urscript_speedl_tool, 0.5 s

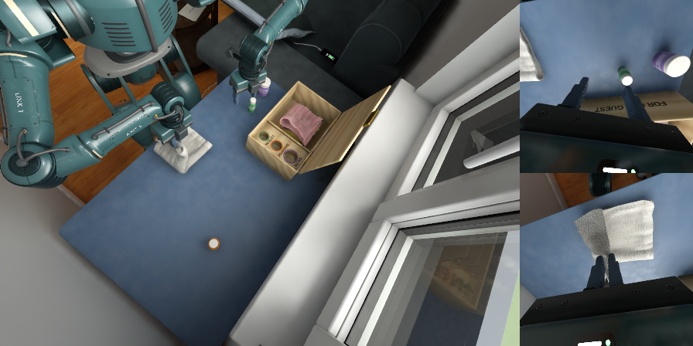R -150 729 345, -6 99 -9, 64 10 76, 8. L 67 717 534, 0 100 0, 84 0 54, 62. Base. Camera 1576, 16 93 33, 99 -17 0

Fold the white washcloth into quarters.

speedl(in_tool([0.001, 0.098, 0.057, 0.12, -0.02, 0.00]), a=5) # right
rq_move(243) # right
speedl(in_tool([0.000, 0.000, 0.000, 0.00, 0.00, 0.00]), a=5) # left
rq_move(110) # left
set_base([0.000, 0.000, 0.000])
